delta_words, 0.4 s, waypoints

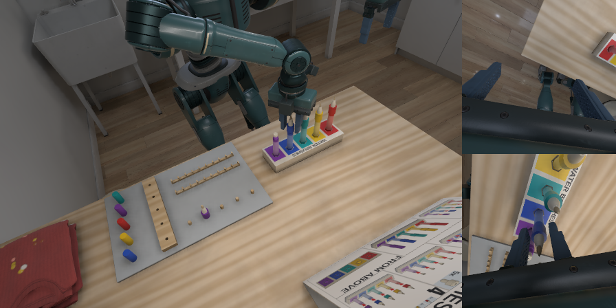R 95 516 528, 0 100 0, 86 0 -51, 30. L 373 396 767, 0 100 0, -78 0 -62, 110. Base. Camera 640, -11 75 65, 99 14 0

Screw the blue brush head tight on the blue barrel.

R right 0 ccw 56 L right 0 B500500500
